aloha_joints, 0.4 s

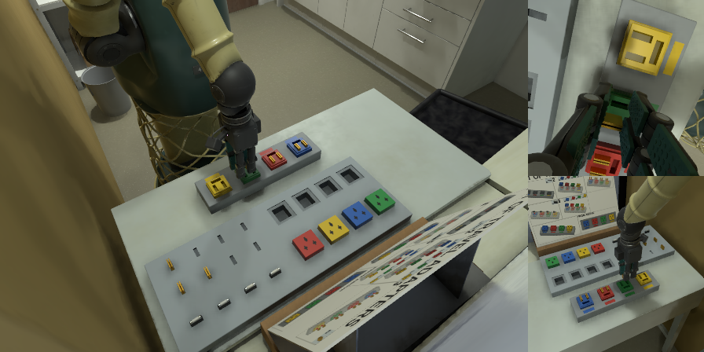R joints 158 -5 14 125 -2 -32 109, 573 -86 96, 0 -1 -100, -100 4 0, 21. Torso joints 443. Camera 1062 -315 705, -55 32 -77, 55 84 -4
[2.750, -0.094, 0.251, 2.180, -0.034, -0.566, 1.903, 0.19, 0.443]

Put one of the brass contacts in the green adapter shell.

[2.739, -0.107, 0.277, 2.188, -0.034, -0.545, 1.933, 0.00, 0.443]
